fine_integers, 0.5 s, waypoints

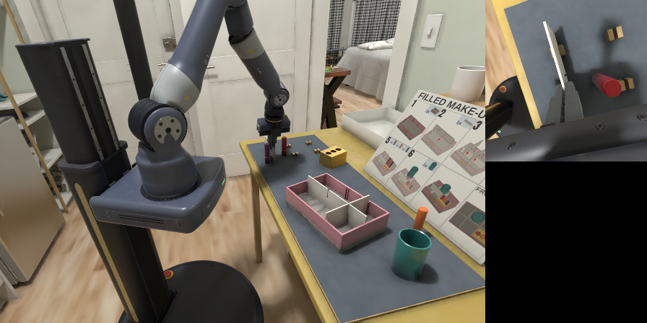R 273 380 840, -13 26 -96, 90 44 0, 2. Base. Camera 426 -532 1278, -25 84 -48, 97 25 -7
27339,37951,84012,-15243,-24508,-2252,173,0,0,0

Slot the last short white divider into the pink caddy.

28178,36504,89560,-15980,-24095,-2345,0,3,-6,0
